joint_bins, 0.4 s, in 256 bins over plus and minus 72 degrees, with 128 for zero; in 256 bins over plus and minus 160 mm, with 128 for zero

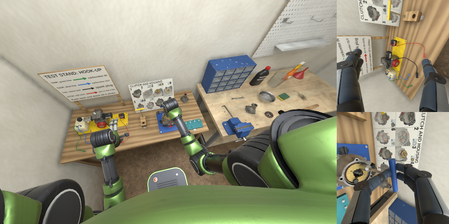R joints -17 5 105 -2 -96 7, 605 -84 1103, 79 13 -60, 59 10 80, 7, tips 0 -12 144, 12 13 146, -12 13 147. L joints 4 -18 136 0 -108 0, 447 247 1147, 76 5 -64, -64 -4 -76, 126, tips 0 75 145, 12 -74 147, -12 -74 147. Torso joints 842. Base. Head -12 58. Camera 99 -14 1834, 52 -11 -85, -21 -98 0

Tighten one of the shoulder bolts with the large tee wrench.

113 154 93 112 120 223 0 128 128 128 128 128 128 128 128 128 128 128 128 128 128 128 255 128 128 128 128 128 128 128 128 128 128 128 128 128 128 128
